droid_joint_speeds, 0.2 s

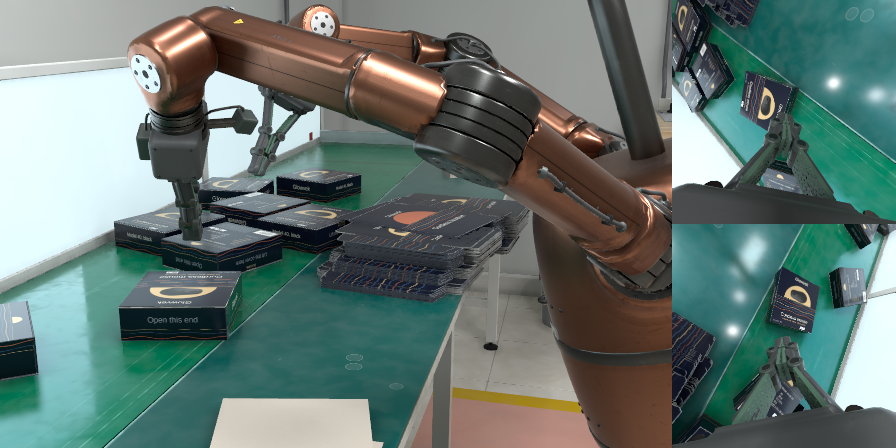R joints 137 50 -98 65 -46 67 -97, 759 45 1006, 24 47 -85, 62 60 51, 0. L joints 143 85 -108 79 139 -82 37, 734 359 974, 18 -47 -86, -24 83 -50, 0. Torso joints 117. Camera 246 1322 1244, 27 -93 -24, -96 -28 -1

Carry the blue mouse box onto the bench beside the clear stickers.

[-0.25, -0.03, -0.13, 0.21, -0.10, -0.88, 0.54, 1.00, -0.35, 0.05, 0.05, 0.02, 0.26, 0.49, -0.07, 1.00, 0.003]
